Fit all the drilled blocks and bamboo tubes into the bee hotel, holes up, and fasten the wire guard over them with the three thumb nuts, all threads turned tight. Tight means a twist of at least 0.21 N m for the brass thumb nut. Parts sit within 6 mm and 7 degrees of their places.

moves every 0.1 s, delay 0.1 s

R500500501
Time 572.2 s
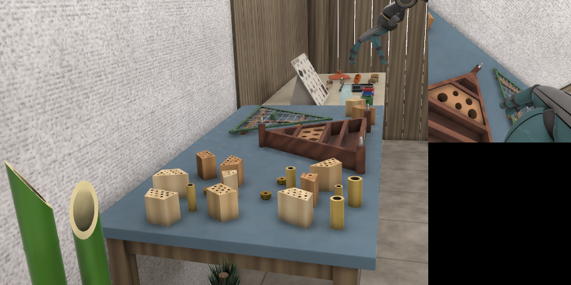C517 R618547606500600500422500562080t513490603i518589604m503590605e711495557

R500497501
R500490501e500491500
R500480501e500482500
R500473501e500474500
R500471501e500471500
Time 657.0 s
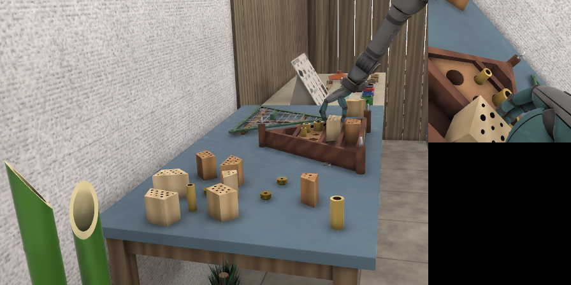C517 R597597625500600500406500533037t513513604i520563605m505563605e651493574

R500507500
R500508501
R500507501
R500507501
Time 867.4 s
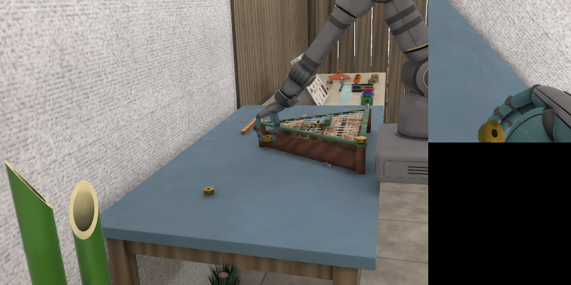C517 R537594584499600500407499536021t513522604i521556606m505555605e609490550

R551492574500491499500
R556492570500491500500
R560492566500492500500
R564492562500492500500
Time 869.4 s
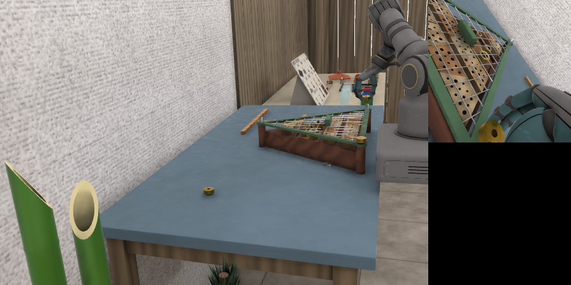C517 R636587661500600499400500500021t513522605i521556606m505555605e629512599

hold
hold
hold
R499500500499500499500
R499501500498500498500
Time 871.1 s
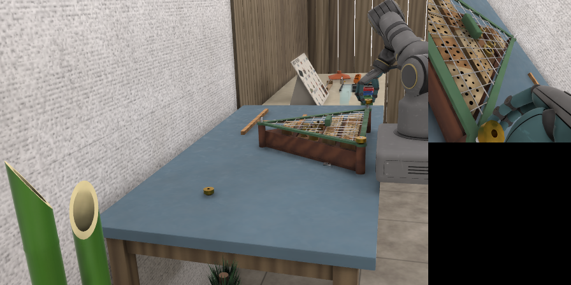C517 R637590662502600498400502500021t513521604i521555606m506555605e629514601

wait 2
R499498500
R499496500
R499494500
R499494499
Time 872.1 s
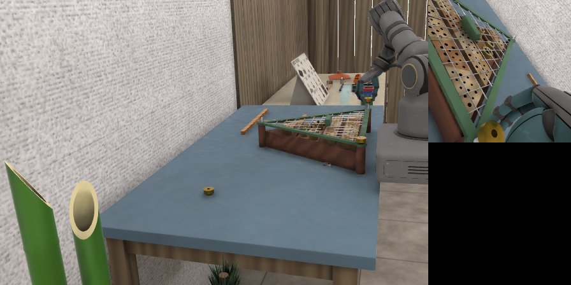C517 R637588661502600498400502500021t513521604i521555606m506555605e629514600

R499507500
R499507500t504522493m499492497
R499507500
R500507500
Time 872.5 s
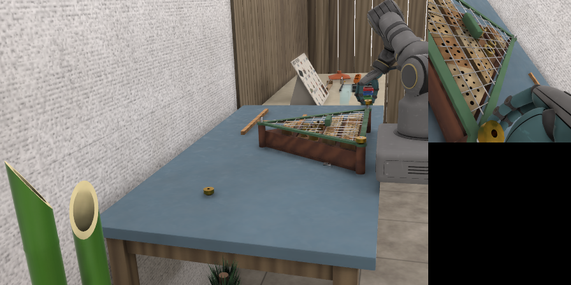C517 R637591661502600498400502500021t513521604i521555606m505555605e629515601

R500506500
R500506500
R499505500
hold
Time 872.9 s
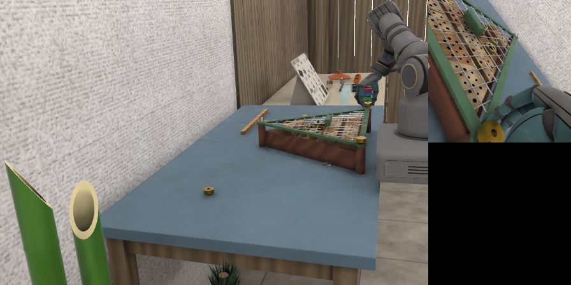C517 R637593662502600498400502500020t514522605i521555606m505554605e629515601

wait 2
Rt501511498i498493498m500496499
Rt500501500i500500501m500500501
Rt500499500i500501500m500501500
Rt500499500i500502500m500502500
Rt500498499i500502499m500502499
Rt500498500i500503500m500503500
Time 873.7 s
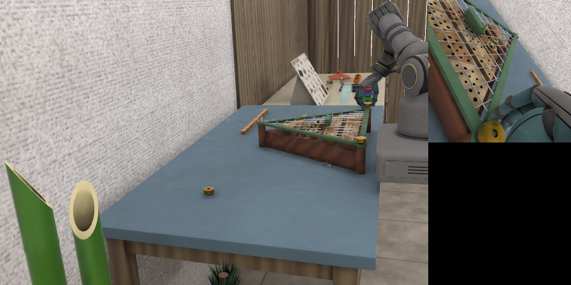C517 R637593662502600498400502500025t513519605i521558606m505556605e629516602

Rt500492500i500509500m500509500
Rt500495500i499507499m500508500
hold
Ri499501499m500502500
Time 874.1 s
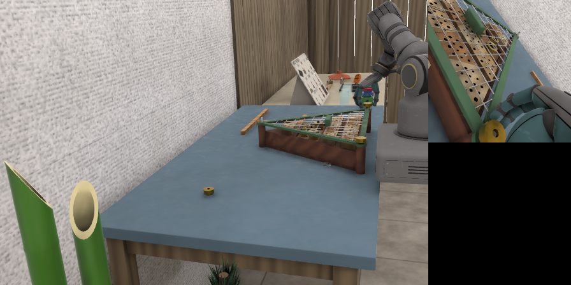C517 R637593662502600498400502500038t513514605i521565606m505564605e629516602

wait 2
R497500499501499500500
R491501497502499501500
R488502494t499500500
R487502489502500501500
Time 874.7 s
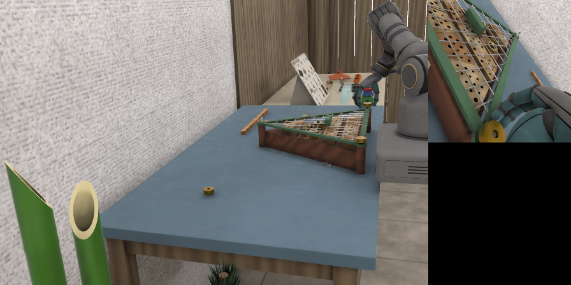C517 R636594661501600499400501499039t513513604i520565605m505565605e628515601

R488501487t500501500
R486500487t501504500
R484500491t502506500
R482500498t502508500
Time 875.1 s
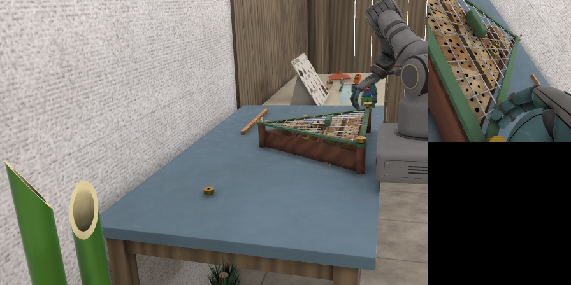C517 R633594658501600500400501499044t512508605i520565605m505565605e627512599

R483500505t501509500
R486500511t499510499
R491499516
R496499520t494506499
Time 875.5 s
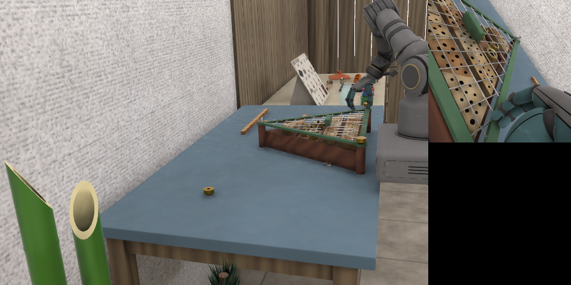C517 R628594658501600500400501500039t518514605i520565605m505565605e625512598

R503500520t491502500
R510501517t489497500
R516502510t490492501
R518501503t493488501
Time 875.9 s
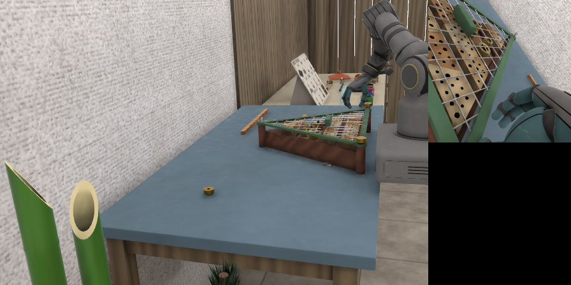C517 R627594663501600500400501499026t514526603i520565605m505565605e626515600

R517501495t496486501
R514500489t500486501
R509500484t504489501
R503500482t507492501
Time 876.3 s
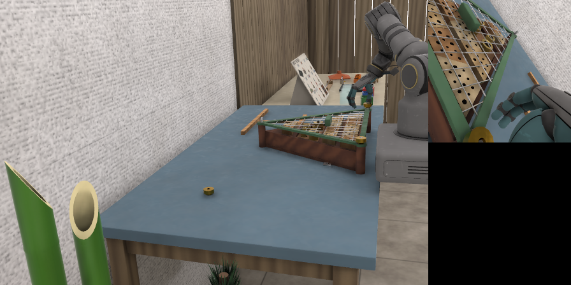C517 R632594663501600500400501499037t504515603i520565605m505565605e628516601

R496500482t509497501
R489499485t507501501
R485499491t506504501
R484499498t504506500
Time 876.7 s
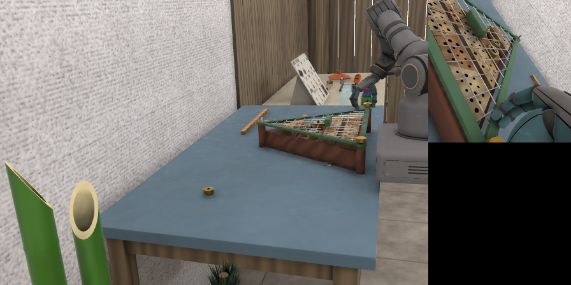C517 R632594658501600500400501499046t512506604i520565605m505565605e626512599

R484500505t502508500
R487500511t500507500
R491500516t497507500
R497500519t494507500
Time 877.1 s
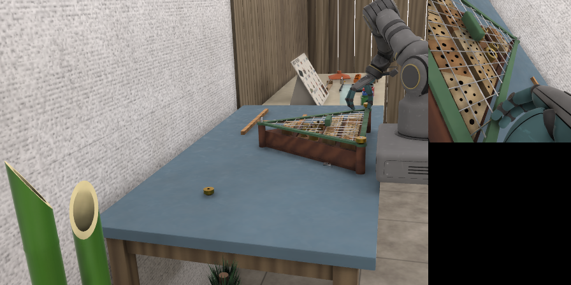C517 R628594658501600500400501500042t519510605i520565605m505565605e625512598

R503500519t490505499
R510501517t488501500
R516501511t488495500
R519502504t489490501
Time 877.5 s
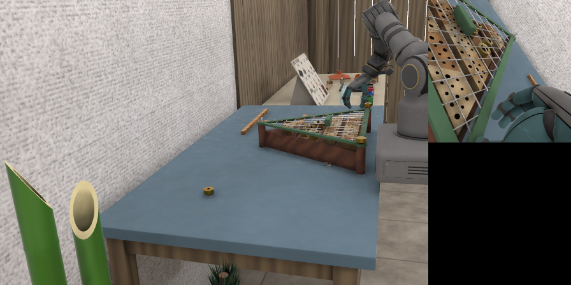C517 R627594664501600500400501500026t516526603i520565605m505565605e626516601

R519502496t493486501
R515501489t498484501
R510500484t502486501
R503500481t506491501
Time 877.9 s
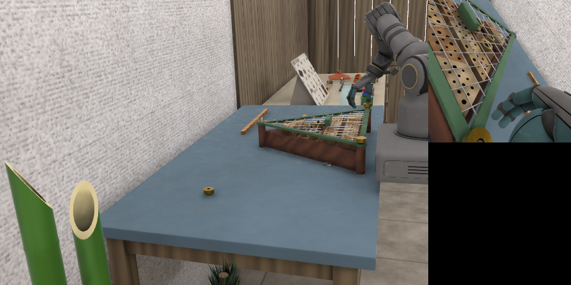C517 R632594664501600500400501499036t504516603i520565605m505565605e628516602

R496500482t508495501
R490500485t507500501
R486500491t506504501
R484499498t504506500
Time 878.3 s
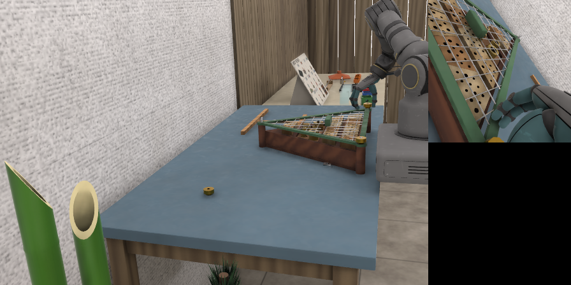C517 R632594658501600500400501499047t511505604i520565605m505565605e626512599

R484499505t503508500
R486500511t500509500
R491500516t498509500
R496500519t495509499
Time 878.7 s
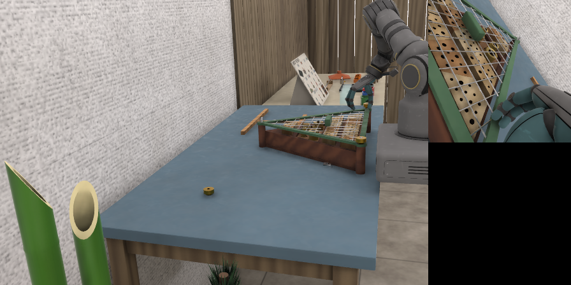C517 R628594658501600500400501500044t519509605i520565605m505565605e624512598

R503500520
R510501517t491501500
R516501511t489495501
R519502504t488490501
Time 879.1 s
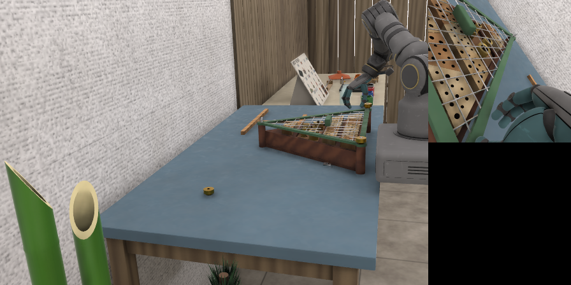C517 R627594663501600500400501500027t519525603i520565605m505565605e625515600

R519502496t490486502
R516501489t495483502
R515501487t500485501
R516502490t505489501
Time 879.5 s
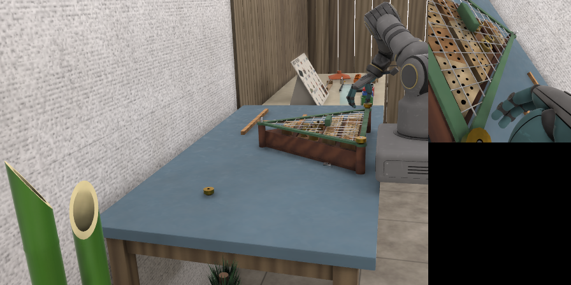C517 R632594664501600500400501499035t504517604i520565605m505565605e627516601

R515503494t508494501
R511502498t506501500
Rt504506500
hold
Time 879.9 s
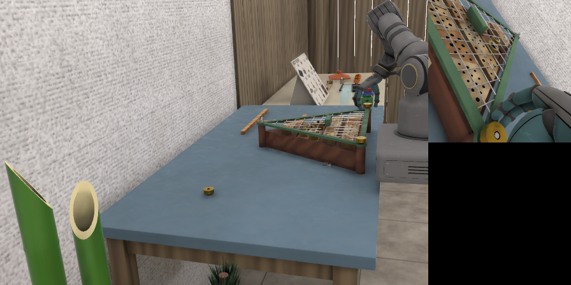C517 R637595661501600500400501499045t510507605i520565605m505565605e629515601

hold
Rt501502500
hold
hold
Rm501499500
hold
R499500499
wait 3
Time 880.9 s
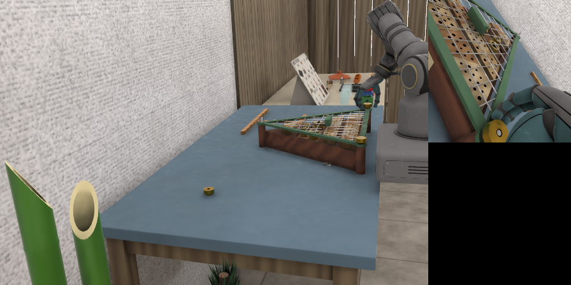C517 R637595661501600500400501499038t512513604i520565605m506564605e629515601

R492498500m499501500
R486496500
R484496495
R487497490
R487498488500500501500t500503500
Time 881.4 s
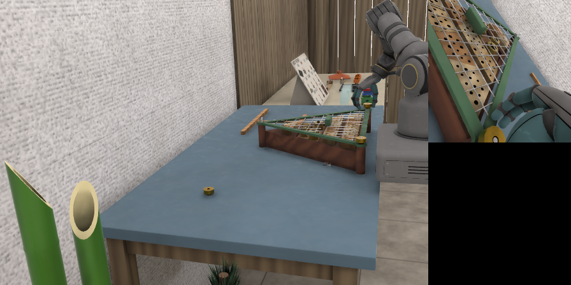C517 R634594661501600500400501499041t512511605i520565605m505565605e628515601

R485499489t500505500
R483499495t501507500
R481499501t500509499
R483499508t499510499
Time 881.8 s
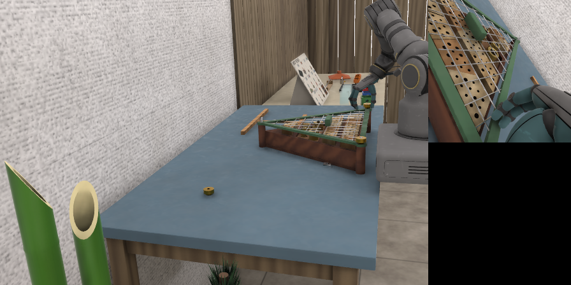C517 R631594657500600500400500500044t514508605i520565605m505565605e625512598

R487499514t497510499
R493500518t495508499
R500500520t493504500
R508501518t492499500
